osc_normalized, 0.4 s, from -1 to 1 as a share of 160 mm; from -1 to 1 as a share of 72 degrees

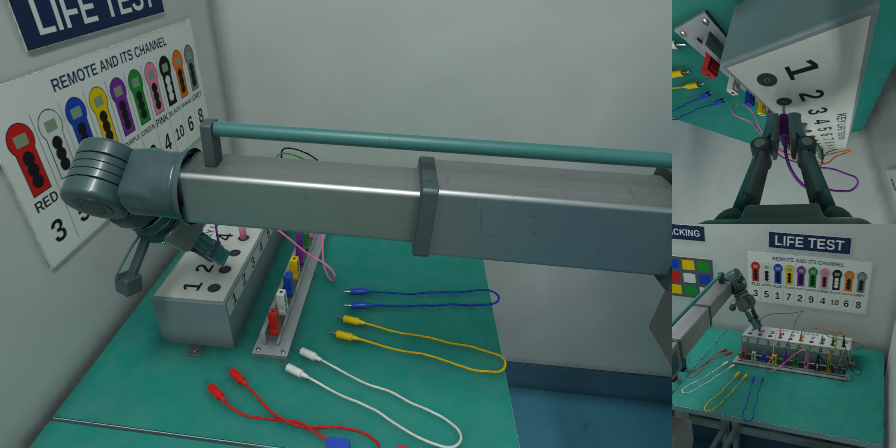R 138 860 137, 54 -19 -82, 34 94 0, 10. Base. Camera -385 571 538, 83 15 -53, 16 -99 -4

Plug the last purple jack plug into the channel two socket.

[0.010, 0.001, -0.044, 0.000, 0.000, 0.000, 1.00, 0.000, 0.000, 0.000]
